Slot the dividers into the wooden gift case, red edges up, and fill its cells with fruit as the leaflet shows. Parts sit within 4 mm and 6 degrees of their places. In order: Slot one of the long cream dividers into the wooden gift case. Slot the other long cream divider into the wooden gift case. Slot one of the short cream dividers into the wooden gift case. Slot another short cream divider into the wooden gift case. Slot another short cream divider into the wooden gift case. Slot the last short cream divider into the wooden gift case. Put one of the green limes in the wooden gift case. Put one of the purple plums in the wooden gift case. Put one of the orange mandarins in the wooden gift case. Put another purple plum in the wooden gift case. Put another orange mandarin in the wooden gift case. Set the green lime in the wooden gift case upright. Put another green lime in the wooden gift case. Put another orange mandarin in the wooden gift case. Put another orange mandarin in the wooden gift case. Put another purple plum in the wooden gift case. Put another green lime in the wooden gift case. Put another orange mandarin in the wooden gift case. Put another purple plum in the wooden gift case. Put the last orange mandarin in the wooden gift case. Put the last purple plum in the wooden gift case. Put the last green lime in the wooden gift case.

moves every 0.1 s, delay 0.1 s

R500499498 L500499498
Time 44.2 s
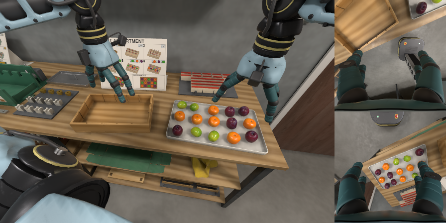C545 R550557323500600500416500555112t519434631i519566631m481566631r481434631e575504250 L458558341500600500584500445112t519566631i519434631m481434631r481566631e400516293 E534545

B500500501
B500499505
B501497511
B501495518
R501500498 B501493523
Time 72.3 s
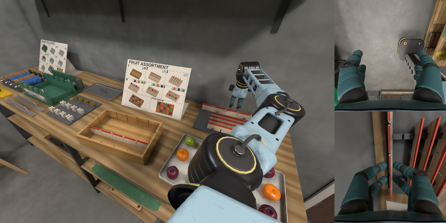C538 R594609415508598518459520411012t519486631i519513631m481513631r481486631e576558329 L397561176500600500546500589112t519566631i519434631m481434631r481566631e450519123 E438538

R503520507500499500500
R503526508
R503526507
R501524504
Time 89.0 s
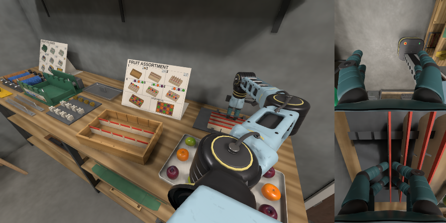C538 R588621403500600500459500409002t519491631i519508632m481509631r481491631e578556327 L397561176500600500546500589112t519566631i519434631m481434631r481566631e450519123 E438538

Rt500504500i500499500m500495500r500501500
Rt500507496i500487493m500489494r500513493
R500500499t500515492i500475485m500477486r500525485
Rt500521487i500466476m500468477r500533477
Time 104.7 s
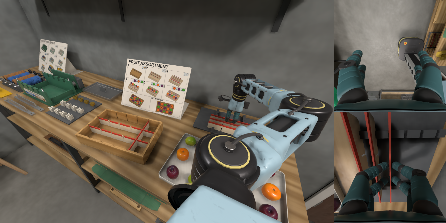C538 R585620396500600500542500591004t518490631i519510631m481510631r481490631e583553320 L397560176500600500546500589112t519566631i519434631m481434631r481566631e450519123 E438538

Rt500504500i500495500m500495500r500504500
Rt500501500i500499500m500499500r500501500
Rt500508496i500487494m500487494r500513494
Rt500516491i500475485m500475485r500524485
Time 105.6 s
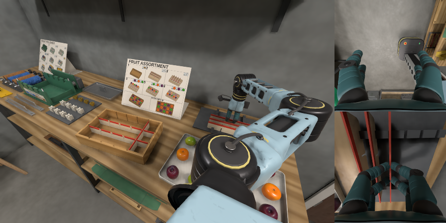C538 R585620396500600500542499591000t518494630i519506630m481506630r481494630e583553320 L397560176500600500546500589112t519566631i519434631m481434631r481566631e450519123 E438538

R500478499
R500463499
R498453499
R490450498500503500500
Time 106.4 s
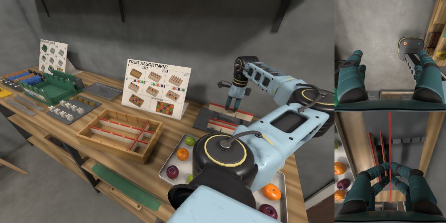C538 R575600395500600501551499586000t518494630i519506630m481506630r481494630e584547318 L397560176500600500546500589112t519566631i519434631m481434631r481566631e450519123 E438538

R427497488500525501500
R425499487500525501500e495500509
R424500487500526501500e492502514
R423500487500526501500
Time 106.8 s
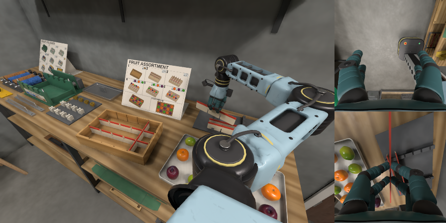C538 R553599391501600501572499570000t518494630i519506630m481506630r481494630e583546320 L397561176500600500546500589112t519566631i519434631m481434631r481566631e450519123 E438538

R423501487500526501500
R423500487500526501500
R424500487500525501500
R424500487500525501500e474506532
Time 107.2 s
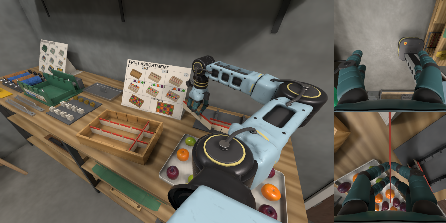C538 R529600387501600501588499547000t518494630i519506630m481506630r481494630e577546328 L397561176500600500546500589112t519566631i519434631m481434631r481566631e450519123 E438538

R425500488500525501500
R425500488500526501500
R425500487500526501500
R425500487500526501500
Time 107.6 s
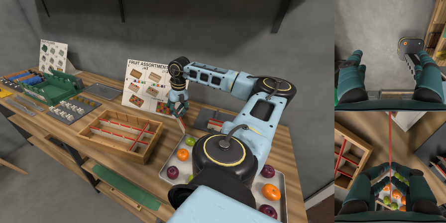C538 R506600384501600500598499522000t518494630i519506630m481506630r481494630e567548338 L397561176500600500546500589112t519566631i519434631m481434631r481566631e451519123 E438538

R425500487500525501500
R425500487500525501500
R425500487500525501500
R425500487500526501500
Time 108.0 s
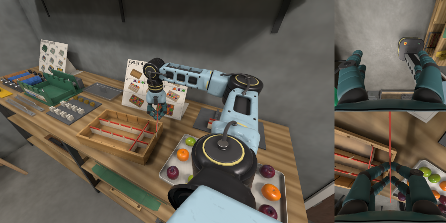C538 R483600380501600500600499495000t518494630i519506630m481506630r481494630e552551348 L397561176500600500546500589112t519566631i519434631m481434631r481566631e451519123 E438538

R426501487501525501500
R432505488501521501500
R440509489501516501500
R452513491500510501500
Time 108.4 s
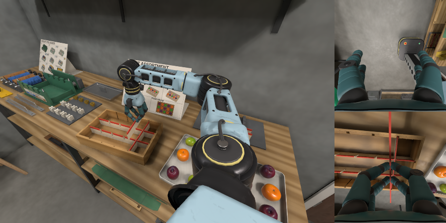C538 R461601376501600500596499471000t518494630i519506630m481506630r481494630e534554353 L397561176500600500546500589112t519566631i519434631m481434631r481566631e451519123 E438538

R464514493
R478511496
R489506497501501501500
hold
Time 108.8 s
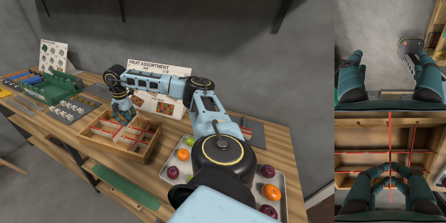C538 R452605374500600500594500467000t518494630i519506630m481506630r481494630e525556354 L398561176500600500546500589112t519566631i519434631m481434631r481566631e451519123 E438538

hold
Rt500518490
hold
hold
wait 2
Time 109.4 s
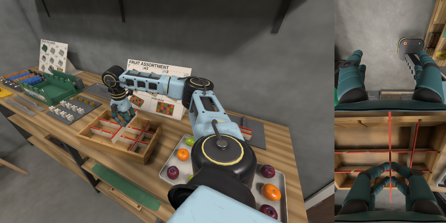C538 R451605374500600500594500467000t518494630i519506630m481506630r481494630e525556354 L398561176500600500546500589112t519566631i519434631m481434631r481566631e451519123 E438538

R501504500499500499500
R501509500498499497500
R501513500
R500515499
R500515499
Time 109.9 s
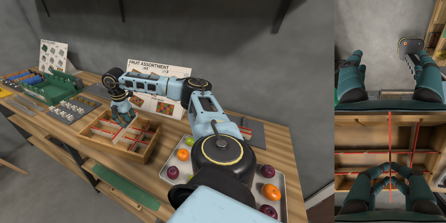C538 R452609374502600499594497467000t518494630i519506630m481506630r481494630e524557354 L397561176500600500546500589112t519566631i519434631m481434631r481566631e451519123 E438538

R501515499
R501517499
R501521499
R501523499
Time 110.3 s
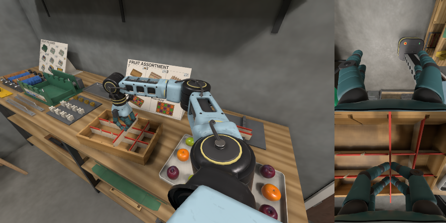C538 R451614374502600499594497467000t518494630i519506630m481506630r481494630e524558354 L398561176500600500546500589112t519566631i519434631m481434631r481566631e451519123 E438538

R501523500
R501519500
R501515500
R501509499
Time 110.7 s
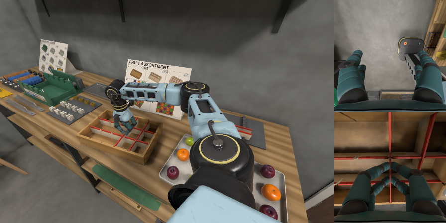C538 R451621374503600498594497467000t518494630i519506630m481506630r481494630e523560353 L398561176500600500546500589112t519566631i519434631m481434631r481566631e451519123 E438538

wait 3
Rt500514493i500476485m500476485r500523486
Rt500505498i500491496m500491496r500508496
Rt500499500i500501500m500501500r500499500
Rt500497500i500503500m500503500r500497500
Rt500496500i500504500m500504500r500496500
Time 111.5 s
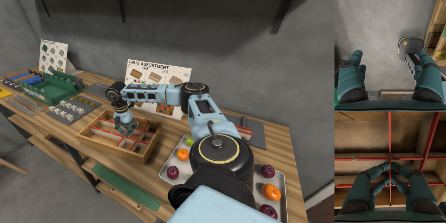C538 R451622374502600499594497467000t519492630i519508631m481508631r481492631e523560354 L397561176500600500546500589112t519566631i519434631m481434631r481566631e451519123 E438538

hold
hold
Rt500498500i500503500m500503500r500498500
Rr500498500
Rt500498500
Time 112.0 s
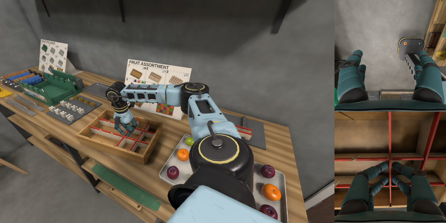C538 R452622374502600499595497467008t519488630i519512631m481512631r481488631e524560353 L398561176500600500546500589112t519566631i519434631m481434631r481566631e451519123 E438538

Rr500498500
Rt500499500i500501500m500501500
Rt500499501
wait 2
R500486500
R500473501e500490501
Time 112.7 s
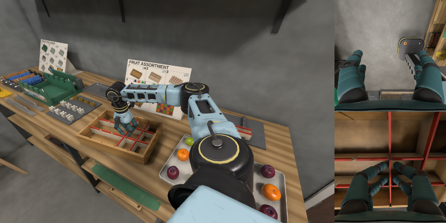C538 R452621374502600499595497467012t519486631i519514631m481514631r481486631e524560353 L398561176500600500546500589112t519566631i519434631m481434631r481566631e451519123 E438538

R502460502
R507456503500499500500
R518460508500494500500
R531469514500487500500
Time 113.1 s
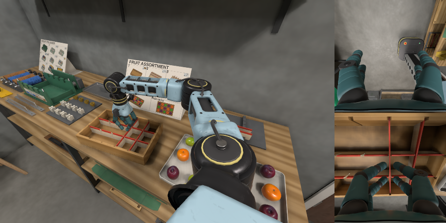C538 R453609376502600499595498469012t519486631i519514631m481514631r481486631e525556354 L398561176500600500546500589112t519566631i519434631m481434631r481566631e451519123 E438538

R546479522500481500500
R557488527500477500500
R564494531500475500500
R567496531499474500500
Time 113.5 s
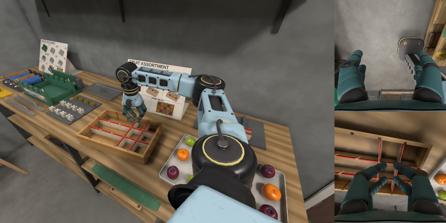C538 R468604383502600499600498490012t519486631i519514631m481514631r481486631e537553353 L398561176500600500546500589112t519566631i519434631m481434631r481566631e451519123 E438538

R568497530499474500500
R569497528500474501500
R569497525500473501500
R570496521500473501500
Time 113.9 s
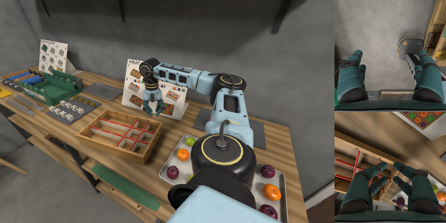C538 R489603393501600499598499518012t519486631i519514631m481514631r481486631e551551349 L397561176500600500546500589112t519566631i519434631m481434631r481566631e451519123 E438538

R571496517500473500500
R571496513500473500500e537493478
R572497508500473500500e536494476
R572497504500473500500e536496473
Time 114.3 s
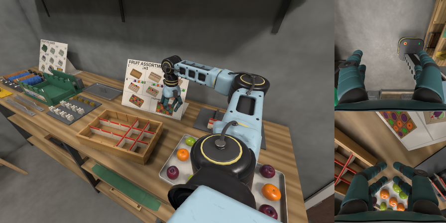C538 R513602398500600499587500549012t519486631i519514631m481514631r481486631e562548342 L397561176500600500546500589112t519566631i519434631m481434631r481566631e451519123 E438538

R573497500500474500500
R573497496500474500500
R574497493500474500500
R574497491500473500500e530497466
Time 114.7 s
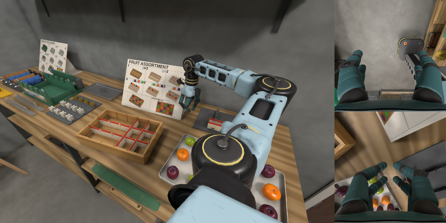C538 R533602398500600499573500569012t519486631i519514631m481514631r481486631e573546333 L397561176500600500546500589112t519566631i519434631m481434631r481566631e450519123 E438538

R575497489500473500500
R574498489500474500500
R569504491500477500500
R561512493500481500500
